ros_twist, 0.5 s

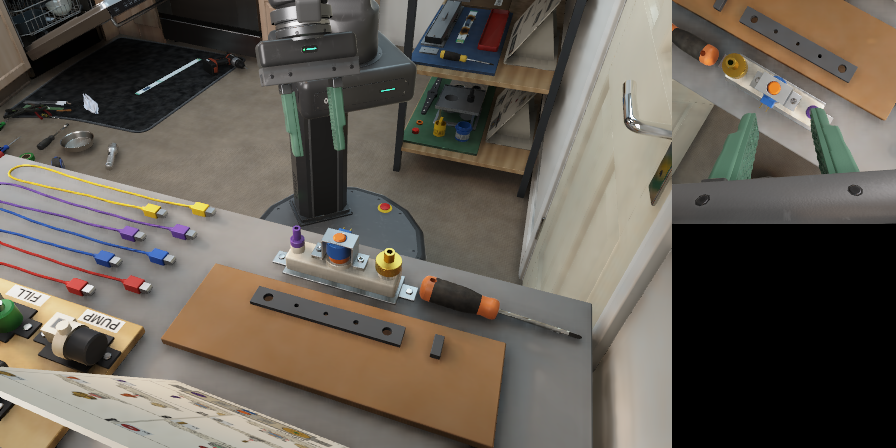R 561 -218 192, 45 -3 -89, -8 -100 0, 41. Camera 1055 -367 527, -70 24 -67, 33 94 0

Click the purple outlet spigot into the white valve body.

finished: true
